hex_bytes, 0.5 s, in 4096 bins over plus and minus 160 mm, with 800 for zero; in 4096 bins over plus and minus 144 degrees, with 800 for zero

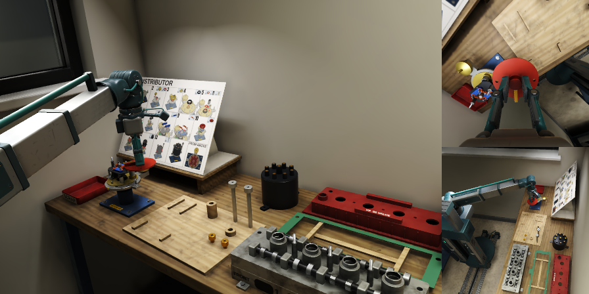R -276 395 1039, 1 100 0, 23 0 -97, 24. Base. Camera 587, -3 34 94, 100 8 0

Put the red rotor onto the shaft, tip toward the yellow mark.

65C3E782780480168AD52800800800
